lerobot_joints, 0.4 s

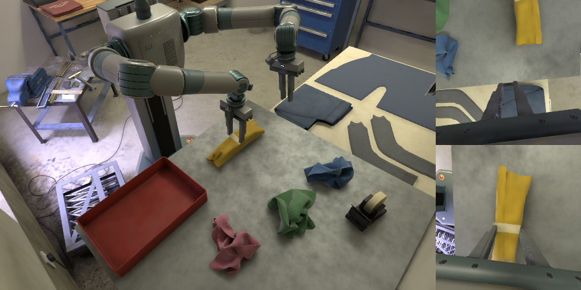R joints 110 12 -116 98 -72 67 -11, 577 -2 68, 0 -1 -100, 100 -2 0, 56. L joints 93 44 -80 104 -94 96 -31, 641 242 157, 17 0 -99, -99 0 -17, 24. Torso joints 658. Base. Camera 1131 -593 887, -51 45 -73, 70 71 -5
{"right_j1.pos": 109.7, "right_j2.pos": 12.1, "right_j3.pos": -116.2, "right_j4.pos": 97.9, "right_j5.pos": -72.5, "right_j6.pos": 67.1, "right_j7.pos": -10.9, "right_grip.pos": 44, "left_j1.pos": 92.9, "left_j2.pos": 43.6, "left_j3.pos": -79.8, "left_j4.pos": 103.5, "left_j5.pos": -93.8, "left_j6.pos": 96.4, "left_j7.pos": -30.5, "left_grip.pos": 19, "t1.pos": 658.3, "forward.pos": 0.0, "left.pos": 0.0, "turn_left.pos": 0.0}

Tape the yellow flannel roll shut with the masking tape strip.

{"right_j1.pos": 109.1, "right_j2.pos": 12.0, "right_j3.pos": -116.6, "right_j4.pos": 97.9, "right_j5.pos": -73.1, "right_j6.pos": 66.6, "right_j7.pos": -10.7, "right_grip.pos": 44, "left_j1.pos": 92.9, "left_j2.pos": 43.6, "left_j3.pos": -79.8, "left_j4.pos": 103.5, "left_j5.pos": -93.8, "left_j6.pos": 96.4, "left_j7.pos": -30.5, "left_grip.pos": 19, "t1.pos": 658.3, "forward.pos": -0.2, "left.pos": 0.0, "turn_left.pos": 0.0}
